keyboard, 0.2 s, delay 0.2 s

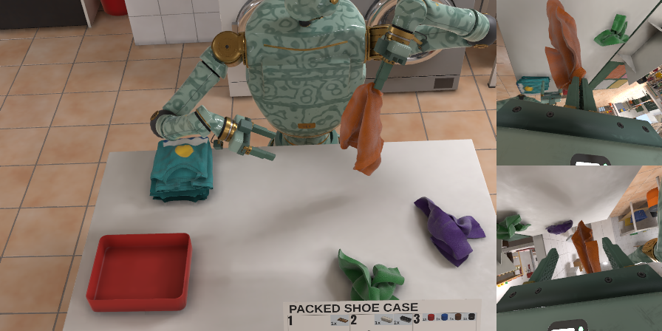R -31 1256 1336, 88 47 -4, 4 1 100, 80. L 263 1065 1345, -40 82 -40, 14 -38 -91, 4. Base. Camera 1455, -5 71 71, 100 8 0

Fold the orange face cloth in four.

R> d11 r6 s4 e3 l1 x3 L> r3 s7 q5 x4
